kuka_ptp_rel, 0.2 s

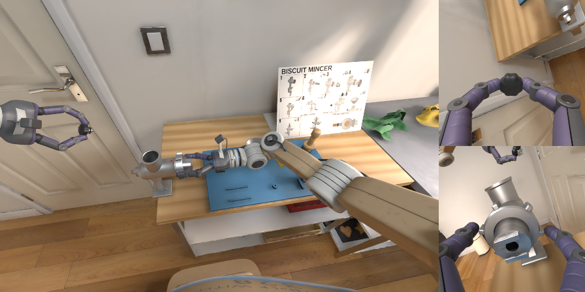R joints 45 6 -40 42 -66 33 118, 429 54 130, 0 100 0, 89 0 -46, 89, tips 0 -53 146, 0 53 147. L joints 97 67 -86 104 -54 9 110, 497 299 255, 49 -50 -72, -74 20 -64, 23, tips 0 19 145, 0 -20 146. Torso joints 496. Base. Head -9 49. Camera 99 -10 583, 65 -11 -75, -16 -99 0

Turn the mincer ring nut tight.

R: PTP_REL {A1 -0.10, A2 2.32, A3 -5.35, A4 4.56, A5 6.04, A6 2.88, A7 -17.29}
R: GRIP(88.2)
L: GRIP(8.0)
